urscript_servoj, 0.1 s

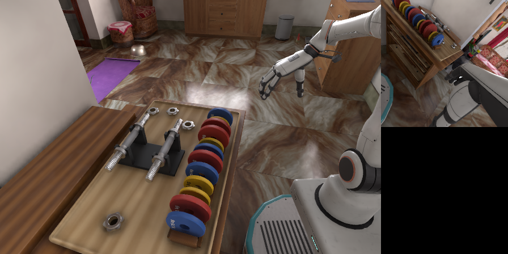R joints 96 8 105 12 90 -135, 142 -459 53, 0 0 -100, 100 0 0, 136, tips 21 -16 175, 30 148 177, 6 149 178, -18 150 173, -40 147 146. Torso joints 283. Base. Camera 543 379 596, 2 -76 -65, -100 1 -4
servoj([1.6777, 0.1441, 1.8274, 0.2037, 1.5694, -2.3629])
rq_move(0)
set_thumb([0.021, -0.016, 0.175])
set_index([0.030, 0.148, 0.177])
set_middle([0.006, 0.149, 0.178])
set_ring([-0.018, 0.150, 0.173])
set_little([-0.040, 0.147, 0.146])
set_torso([0.283])
set_base([0.000, 0.000, 0.0000])

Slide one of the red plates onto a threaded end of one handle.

servoj([1.6769, 0.1393, 1.8200, 0.1974, 1.5805, -2.3591])
set_thumb([0.021, -0.015, 0.175])
set_torso([0.258])
